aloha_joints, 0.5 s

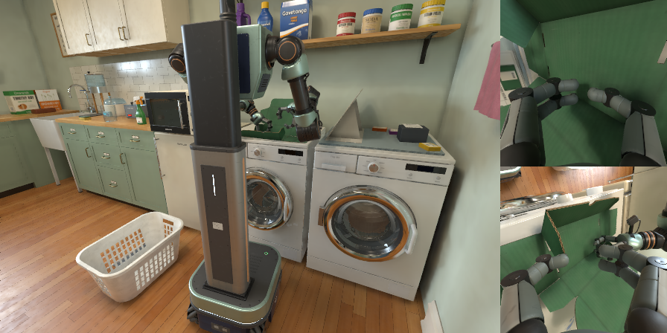R joints 5 14 115 58 -94 -52, 463 -127 958, 22 70 -68, 22 64 73, 40, tips 0 -29 129, 12 28 131, -12 28 131. L joints 35 -12 58 31 -97 -93, 558 -15 872, -13 -64 -76, 17 74 -65, 12, tips 0 14 128, 12 -14 130, -12 -15 131. Torso joints 745. Base. Camera -889 -419 1195, 88 33 -35, 34 -94 -3
[0.617, -0.202, 1.019, 0.548, -1.693, -1.616, 0.09, 0.000, 0.014, 0.128, 0.012, -0.014, 0.130, -0.012, -0.015, 0.131, 0.083, 0.250, 2.015, 1.019, -1.641, -0.905, 0.31, 0.000, -0.029, 0.129, 0.012, 0.028, 0.131, -0.012, 0.028, 0.131, 0.745, 0.000, 0.000, 0.000]

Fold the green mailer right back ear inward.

[0.621, -0.190, 0.965, 0.578, -1.667, -1.639, 0.18, 0.000, 0.025, 0.134, 0.012, -0.015, 0.130, -0.012, -0.015, 0.131, 0.323, 0.209, 1.736, 0.755, -1.800, -1.427, 0.31, 0.000, -0.029, 0.129, 0.012, 0.028, 0.130, -0.012, 0.028, 0.131, 0.744, 0.000, 0.000, 0.000]
